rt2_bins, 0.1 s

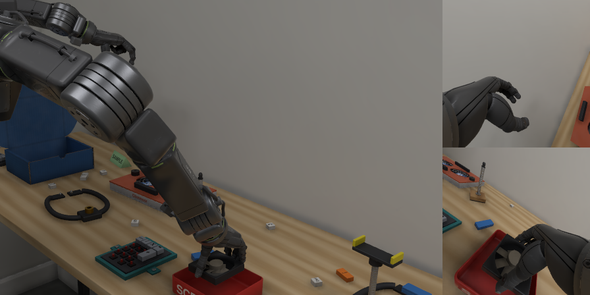R 390 -405 70, 2 22 -98, 98 17 5, 77, tips 13 -9 104, 17 82 106, 3 80 105, -10 79 102, -23 78 91. L 521 218 362, 41 0 -91, -87 32 -38, 37, tips 12 -15 104, 20 -64 105, 5 -64 106, -8 -34 56, -18 -33 50. Base. Camera -202 -1167 629, 59 75 -31, 79 -61 3

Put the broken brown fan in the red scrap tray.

0 128 128 121 129 128 128 59 128 128 128 128 128 128 128 128 128 128 128 128 128 128 128 128 128 128 128 128 128 136 128 128 128 128 128 128 128 128 128 128 128 128 128 128 128 128 128 128
